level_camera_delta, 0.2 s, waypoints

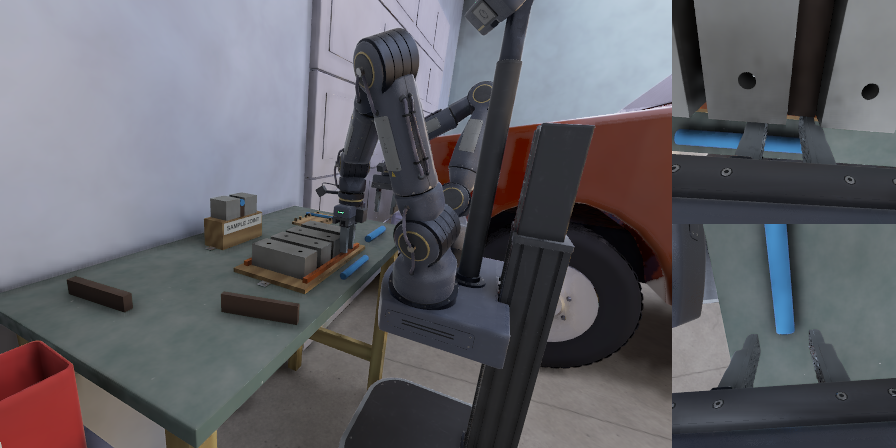R 193 262 1168, -7 99 -14, -89 0 45, 47. L 52 306 871, 0 100 0, 45 0 90, 29. Base. Camera 1167, 2 27 96, 100 -7 0

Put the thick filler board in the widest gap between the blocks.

R500500500500500500500 L499500501500500500499 B500500500
